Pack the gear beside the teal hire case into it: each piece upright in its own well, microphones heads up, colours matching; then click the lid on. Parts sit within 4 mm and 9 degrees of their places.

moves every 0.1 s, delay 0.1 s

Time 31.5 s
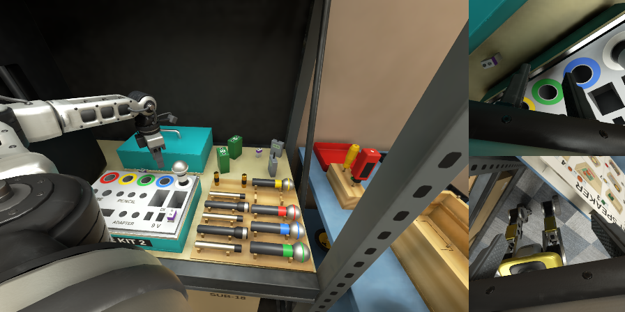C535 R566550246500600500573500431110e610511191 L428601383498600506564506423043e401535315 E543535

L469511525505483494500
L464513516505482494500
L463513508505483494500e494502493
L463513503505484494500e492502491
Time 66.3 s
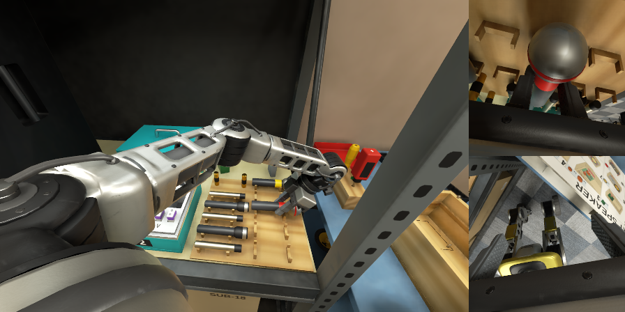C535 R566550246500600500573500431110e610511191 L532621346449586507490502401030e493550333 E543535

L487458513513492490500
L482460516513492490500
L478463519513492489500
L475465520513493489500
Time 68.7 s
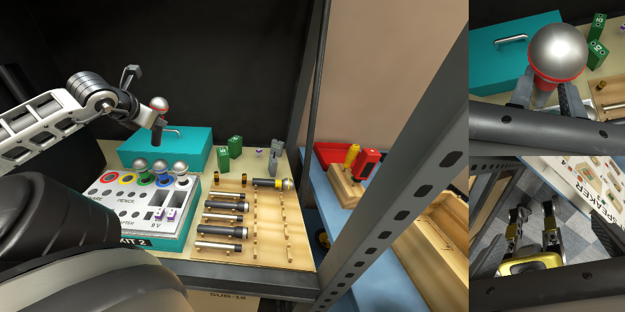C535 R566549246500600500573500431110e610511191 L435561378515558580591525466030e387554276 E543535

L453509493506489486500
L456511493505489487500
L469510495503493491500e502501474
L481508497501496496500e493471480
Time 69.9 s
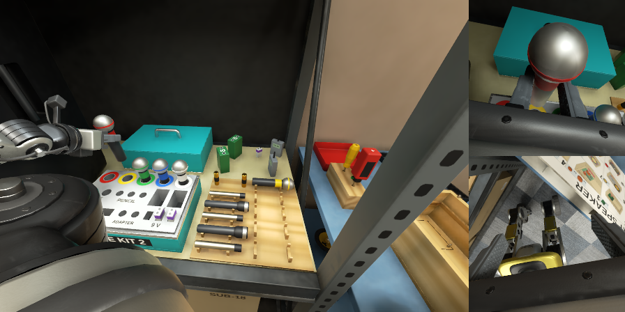C535 R566549246500600500573500431110e610511191 L401573373511548587599502487030e387520258 E543535

L469531498496497499500
L479523499
L488514500499499500500
L495505500
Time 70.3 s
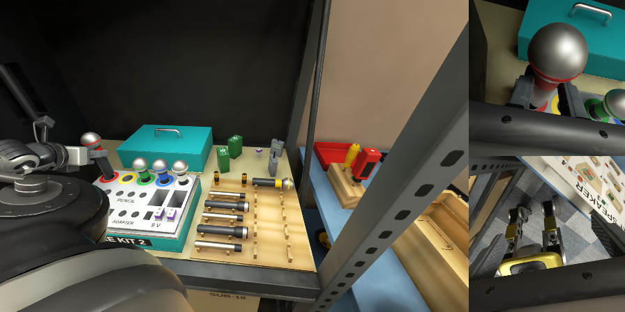C535 R566549246500600500573500431110e610511191 L387587372508553585600500491030e388514268 E543535

hold
hold
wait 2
L500500500
hold
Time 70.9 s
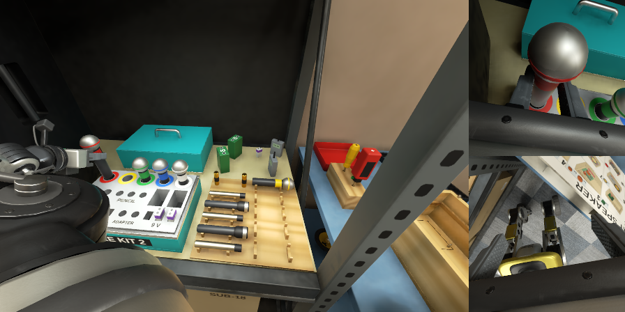C535 R566549246500600500573500431110e610511191 L386588372508553585600500491030e387514269 E543535

L501500501
L501502502
L501506501
L500513500
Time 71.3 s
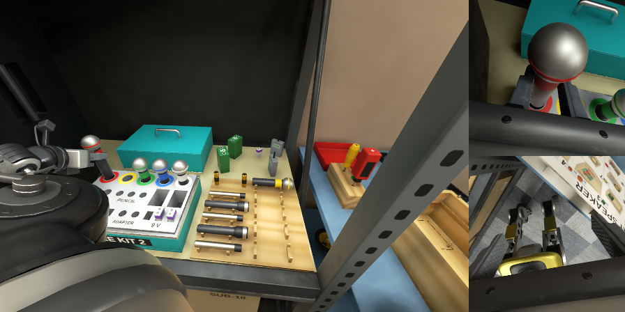C535 R566549246500600500573500431110e610511191 L387588373508553585600500491030e387516269 E543535

L500521500
L501527500
L500529499
L500528499
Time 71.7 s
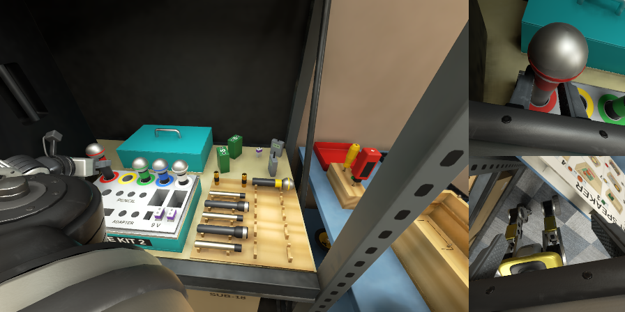C535 R566549246500600500573500431110e610511191 L387599373508553585600500491030e385529268 E543535

L501520500
L501510500
hold
L500500499
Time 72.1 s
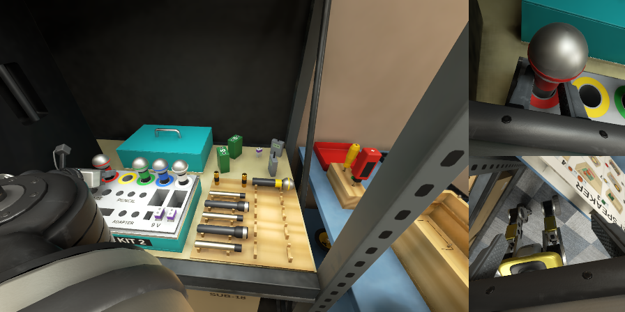C535 R566549246500600500573500431110e610511191 L387607373508553585600500491030e384535268 E543535

L500499500
hold
L500499500500500500510
L500500500500500500508
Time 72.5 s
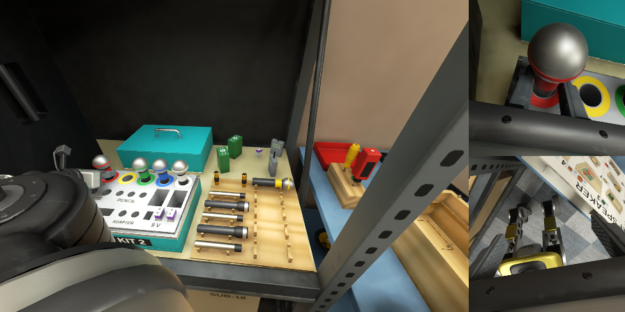C535 R566549246500600500573500431110e610511191 L387607373508553585600500491030e384535268 E543535

hold
hold
L500500499
L500497495
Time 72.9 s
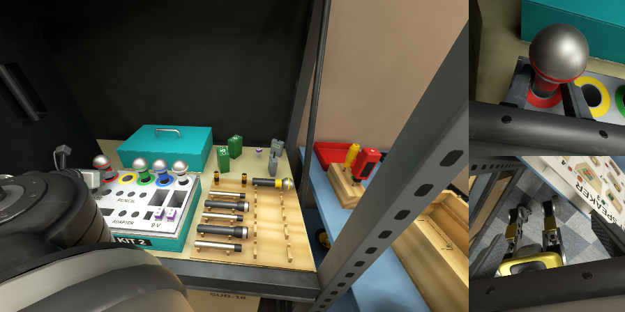C535 R566549246500600500573500431110e610511191 L387607373508553585600500491038e384535268 E543535

L499493490
L498488481e501486483
L498483473500501500500
L502479468501503499500
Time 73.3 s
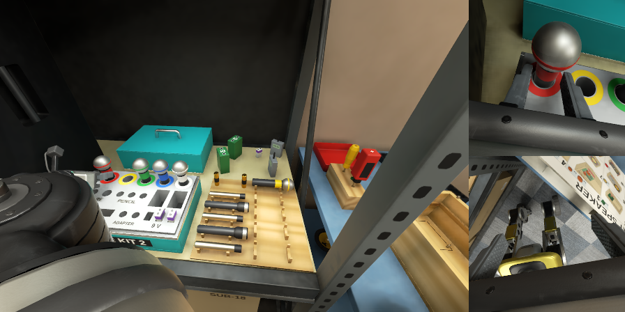C535 R566551246500600500573500431110e610512191 L386603365508553585600500491038e385530262 E543535

L510478468502506499510
L523479477501512500500e511456505
L536483488501516502500e512457521
L544488496501518503500e511466527
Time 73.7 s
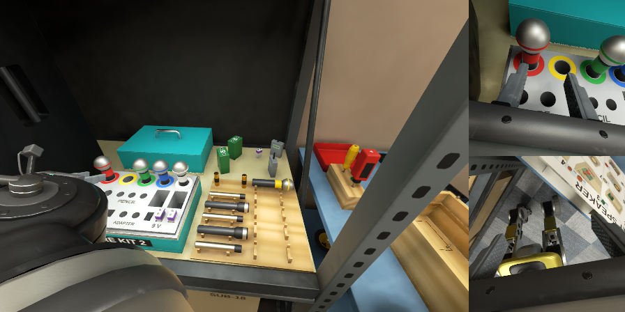C535 R566550246500600500573500431110e610511191 L396593354521551583597501475048e389510262 E543535

L545490499502518504500e510473528
L546491501503518504500
L547493503503518505500
L549494504503517506500
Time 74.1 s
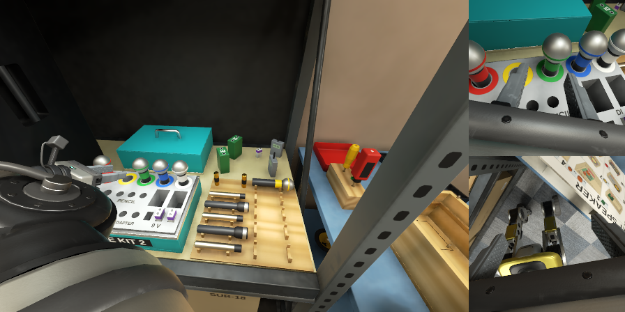C535 R566550246500600500573500431110e610511191 L413589354538551578588507452048e392503270 E543535

L549494504504517507500
L551495505504516507500
L552496506504515508500e494515506
L552497507505515510500e489527503
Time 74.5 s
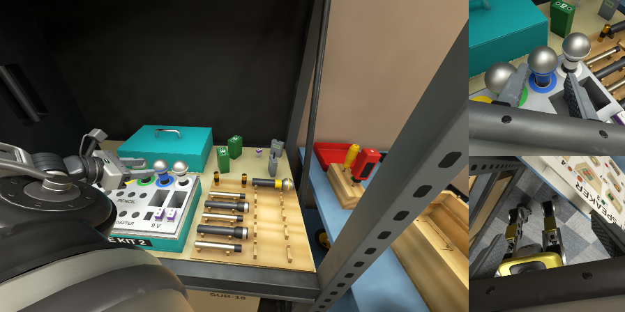C535 R566550246500600500573500431110e610511191 L439587357552552568569521431048e391505274 E543535

L552498507505514510500
L547499507504511510500e485555503
L542500506503508510500e490555510
L542501506503507510500
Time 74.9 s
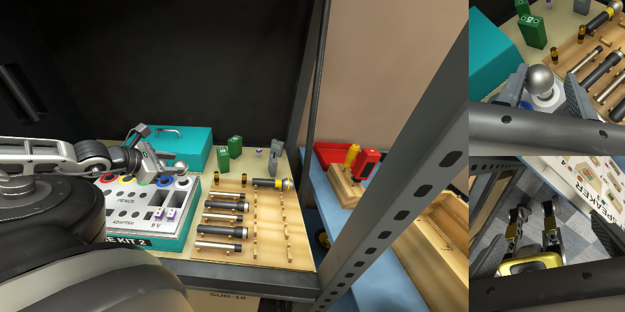C535 R566549246500600500573500431110e610511191 L460586360555556562552536422048e385527276 E543535

L546502508504507512500
L549503510503506514500
L550504510502505516500
L549505509502503517500
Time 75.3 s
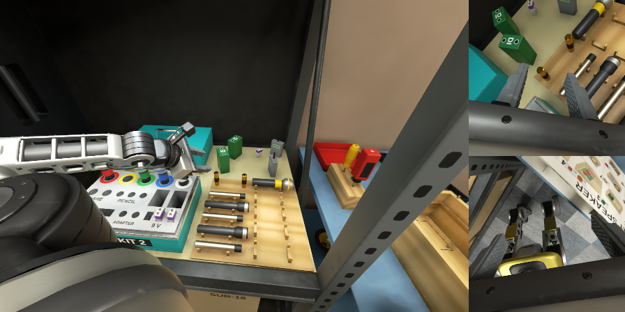C535 R566550246500600500573500431110e610511191 L481588364548564560535549420048e391539300 E543535

L548506509502502517500
L548507509501501517500
L546509509499500518500
L544510508498499519500
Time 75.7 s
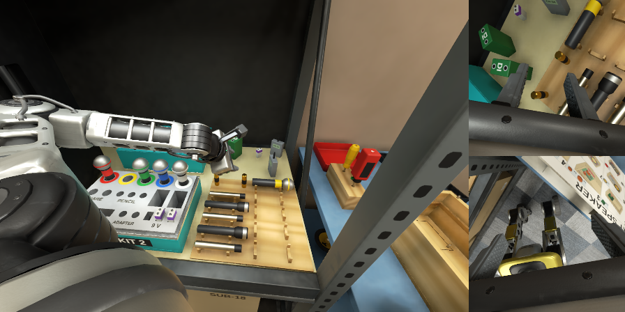C535 R566550246500600500573500431110e610511191 L502591368531574560519557420048e415537329 E543535

L542511507498499518500
L541511506498499518500
L538512505497498518500e571494519
L536514504496497518500
